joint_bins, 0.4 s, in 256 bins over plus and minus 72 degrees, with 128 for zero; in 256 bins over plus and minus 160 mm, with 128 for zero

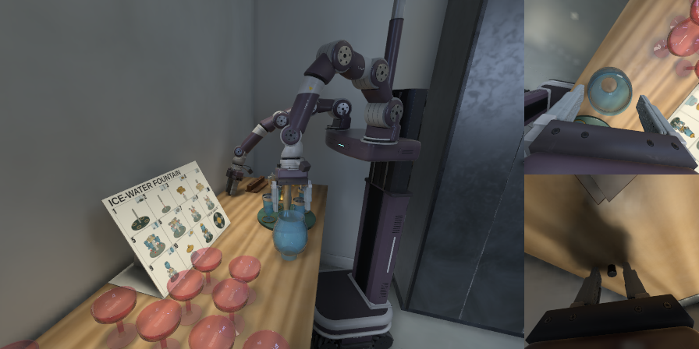R joints 5 87 16 34 24 30 -55, 640 -193 22, 28 18 -94, -51 86 1, 40. L joints 18 37 27 92 -35 24 -74, 440 364 183, 0 24 -97, 100 2 0, 94. Torso joints 845. Base. Camera 622 1030 507, -12 -95 -30, -99 12 1

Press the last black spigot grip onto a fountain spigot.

128 130 127 127 128 128 128 108 128 128 128 128 128 128 128 255 128 128 128 128
